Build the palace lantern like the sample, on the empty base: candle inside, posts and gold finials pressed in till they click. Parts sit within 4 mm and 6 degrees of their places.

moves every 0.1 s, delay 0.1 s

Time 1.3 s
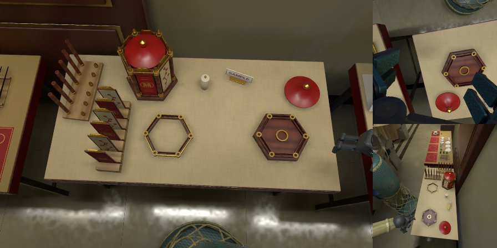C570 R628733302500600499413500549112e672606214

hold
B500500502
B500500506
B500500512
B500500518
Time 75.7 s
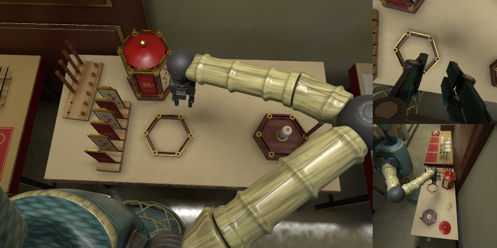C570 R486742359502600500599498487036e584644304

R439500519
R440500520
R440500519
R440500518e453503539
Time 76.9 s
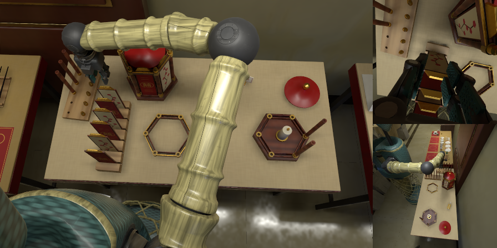C570 R405742384500600500599499486036e517646349

R440501519
R440502519
R440505520
R443510519
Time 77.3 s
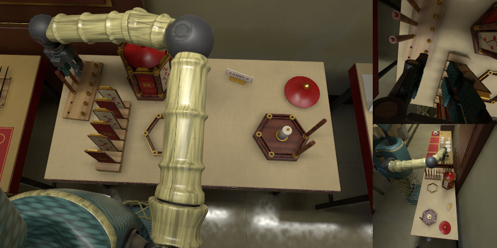C570 R382743391500600499599500486036e491651354

R446517518
R458524514
R477531509501499500500
R493534505
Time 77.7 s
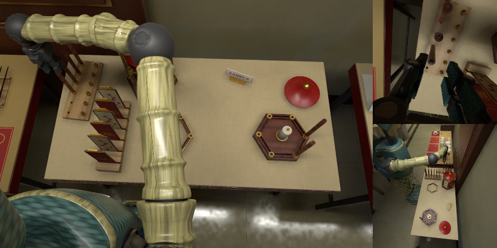C570 R364755396501600499599499487036e472661355

R500535502501500501500
R501531501
R501527500
R500517500
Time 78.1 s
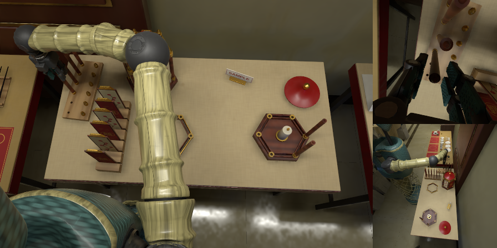C570 R364767397500600500599500487036e470669355

hold
R501501500
hold
hold
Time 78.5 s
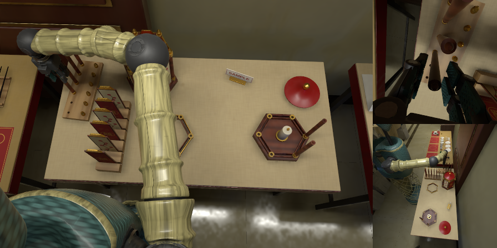C570 R364768397500600500599500487036e469670355

R500500500500500500464
hold
hold
hold
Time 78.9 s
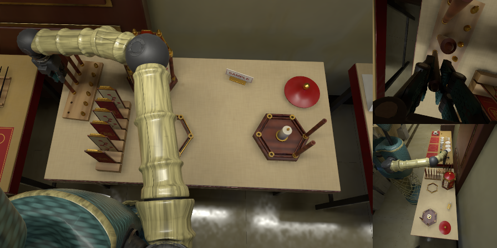C570 R364769397500600500599500487013e470670355

hold
hold
R500493500
R500482500
R503468499
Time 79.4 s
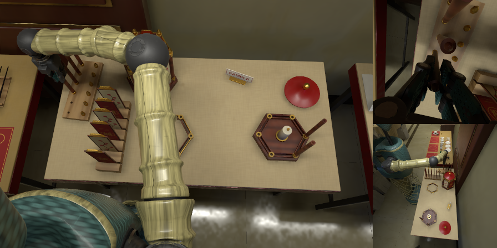C570 R364767397500600500599500487013e470668355

R509455498
R521450496
R535454493
R547463492
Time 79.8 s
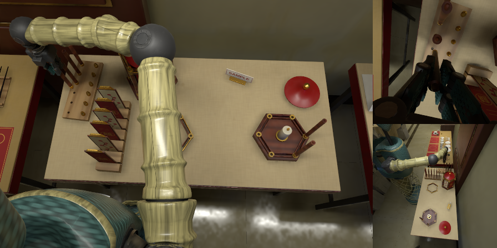C570 R370748395500600501599500487013e481655355

R555474490
R559484489
R561492489e558490490
R561497489e558494488
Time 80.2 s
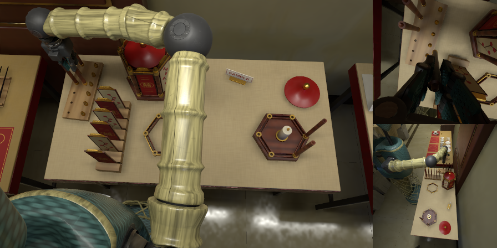C570 R394738391499600501599501487013e506646351

R562499489e558495485
R563500489e557494482
R563501488e555496480
R563501488e554497477
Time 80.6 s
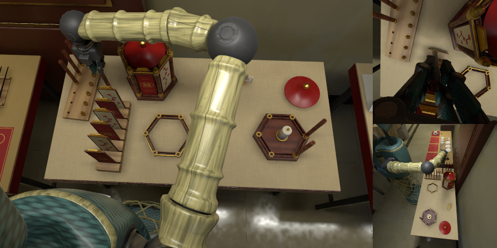C570 R421737387499600501599501487013e531644343

R562501489e553500475
R563501490
R563500490
R563500490
